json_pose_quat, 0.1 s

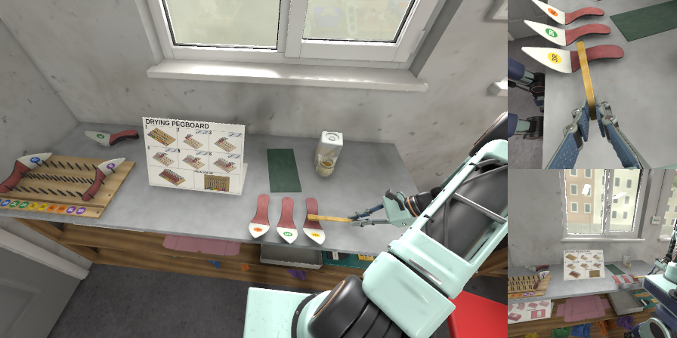R 403 -198 45, 9 64 -76, 99 0 11, 13. Base. Head 6 49. Camera -2 143 758, 66 7 -75, 10 -99 0
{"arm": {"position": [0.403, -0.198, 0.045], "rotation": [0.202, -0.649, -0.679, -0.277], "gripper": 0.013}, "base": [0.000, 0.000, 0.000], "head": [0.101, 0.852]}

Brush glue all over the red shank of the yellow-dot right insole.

{"arm": {"position": [0.440, -0.199, 0.049], "rotation": [0.245, -0.665, -0.664, -0.239], "gripper": 0.009}, "head": [0.098, 0.850]}
